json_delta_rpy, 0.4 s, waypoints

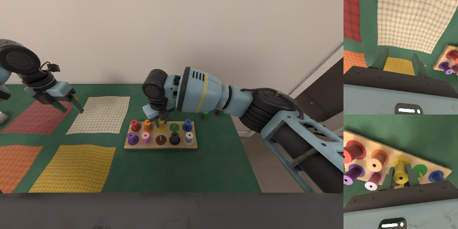R 485 48 53, 0 1 -100, 55 -84 0, 29. L 494 400 131, 0 1 -100, -3 -100 -1, 59. Base. Head 0 52. Camera 198 0 479, 62 0 -79, 0 -100 0

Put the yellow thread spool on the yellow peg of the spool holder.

{"right": {"position": {"x": 0.0, "y": 0.0, "z": -15.4}, "grip": 0.23}, "base": {"forward": -0.2, "left": 0.0, "turn_left": 0.0}}
